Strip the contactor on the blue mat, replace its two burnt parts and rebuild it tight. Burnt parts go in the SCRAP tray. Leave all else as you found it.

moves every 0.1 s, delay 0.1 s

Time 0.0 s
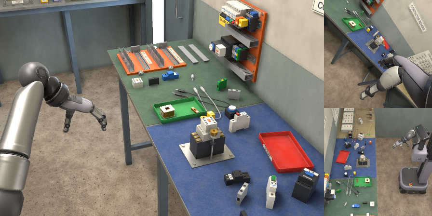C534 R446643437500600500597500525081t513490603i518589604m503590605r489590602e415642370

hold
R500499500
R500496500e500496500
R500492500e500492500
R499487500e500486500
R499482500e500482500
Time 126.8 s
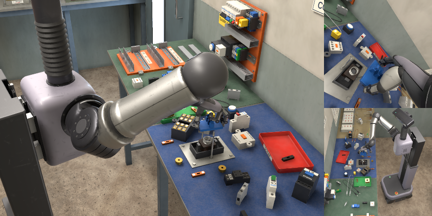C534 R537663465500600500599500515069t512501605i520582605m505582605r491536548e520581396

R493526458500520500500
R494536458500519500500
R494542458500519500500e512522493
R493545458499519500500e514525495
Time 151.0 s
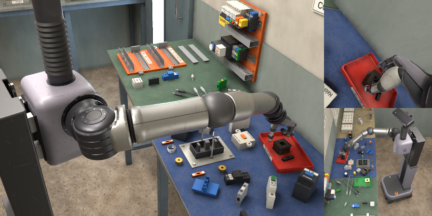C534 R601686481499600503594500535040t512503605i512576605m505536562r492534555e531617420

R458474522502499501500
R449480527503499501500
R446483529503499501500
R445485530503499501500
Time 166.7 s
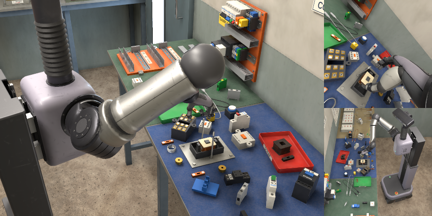C534 R528664479496600509595501532050t512508604i520570606m505571605r492534555e520580404

R461522500495500498500t501510500i500497500m500496500r500500499
R467537500496500498500t500501500i500498500m500497500r499500500
R470547500497500499500t501511498i500494499m500494499r500500499
R473547500497500499500t500496500i500500499m500501500r500500501
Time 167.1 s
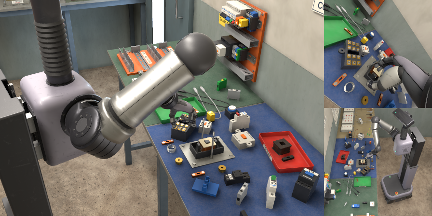C534 R515673479499600503595500532040t513514605i520567606m505567605r491534555e518579417

R479540500t500496500i500502500m500501500
R487525500
R494512499499500500500
hold
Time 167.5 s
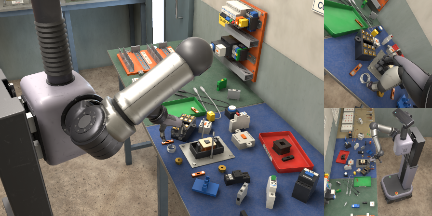C534 R508687479500600501595500532043t513512604i520568605m505567605r491534556e518587431

R499500500
hold
R499501501
R499509500
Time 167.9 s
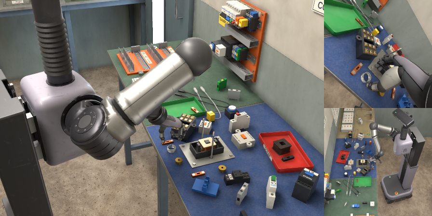C534 R508687479500600500595500532043t513512604i520568605m505567605r491534556e518588432

R499518499e505516508
R500522499
R500521500
R499514500
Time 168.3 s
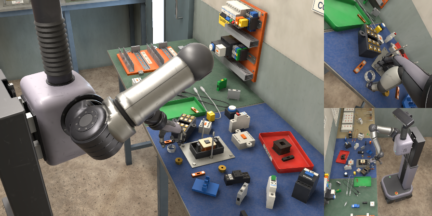C534 R508693479500600500595500532043t513512604i520568605m505567605r491534556e519592434

hold
hold
hold
Rt500505500i500496500m500496500
Ri500495500
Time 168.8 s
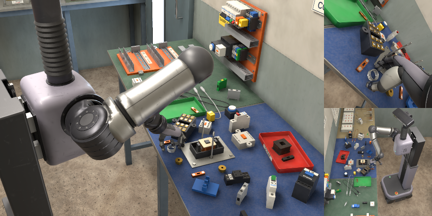C534 R508696479500600500595500532043t513512604i520568605m505567605r491534556e520595436

Rt500505500i500495500m500495500
Rt500504500i500495500m500496500
Rt500504500i500495500m500496500
Ri500495500m500496500
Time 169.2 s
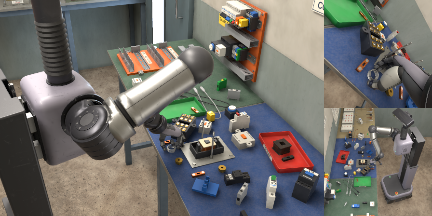C534 R508696479500600500595500532033t513517604i520562605m505562605r491534556e520595436

Rt500504500i500494500m500496500
Ri500494500m500496500
Rt500499500i500499500m500495500
Rt500503499i500498499m500499500r500500499
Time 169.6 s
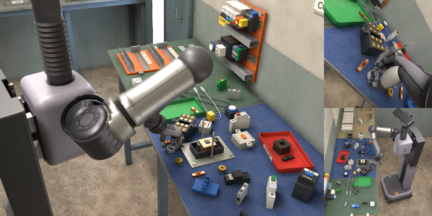C534 R508696479500600500595500532026t513519605i520557606m505558605r491534556e520595436

Rt501509498i499496499m500499499r500500498
Rt501511498m500499499r500500497
Ri499495499m500497499
Rr500500498
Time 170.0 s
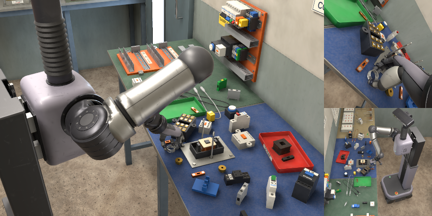C534 R508696479500600500595500532024t513520604i520557606m505558605r491534554e520595436

Rm500496499r500500498
Rr500500498
hold
Rr500500498
R500499500
R500495500
R501489500r500501498
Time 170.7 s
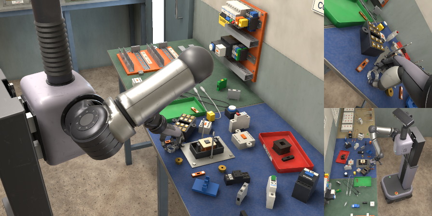C534 R508696479500600500595500532024t513520604i520556606m506557605r491534550e520595436

R508475500
R518462499
R529453498
R536451497r500501499
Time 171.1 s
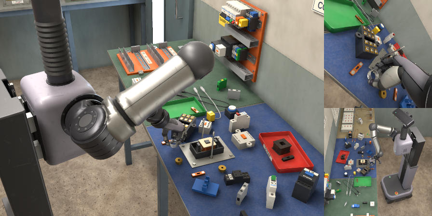C534 R511688479500600500595500532024t513520604i520556606m506557605r491535548e519589430

R541451497e497475451
R541453497e497481454
R536465498
R531482498
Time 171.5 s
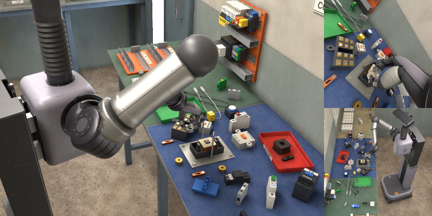C534 R525671477500600500595500532024t513520604i520556606m506557605r491536547e518579413

R527509499
R524531499
R517543499
R510542500
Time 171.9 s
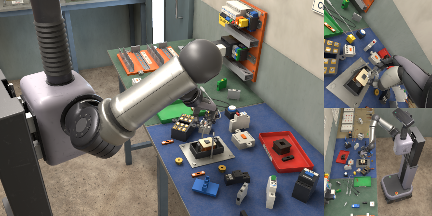C534 R536671477499600500595501532024t513520604i520556606m506557605r491536547e520581409

R503528500
hold
hold
hold
